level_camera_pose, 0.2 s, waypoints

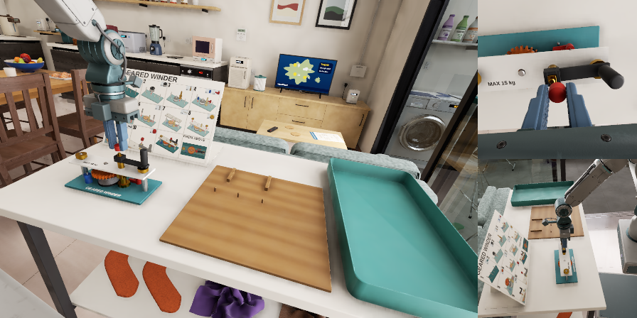R -282 268 540, 0 100 0, 97 0 -23, 19. Camera 406, 4 46 89, 100 -10 0
R430567385500600500597500477019

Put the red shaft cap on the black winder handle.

R428568387500600500598500479009
